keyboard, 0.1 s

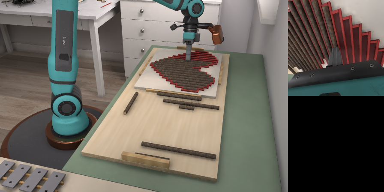R 193 551 1230, -5 98 -19, 28 20 94, 0. Camera 603, -1 52 85, 100 2 0

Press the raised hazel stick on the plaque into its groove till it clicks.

> r4 s1
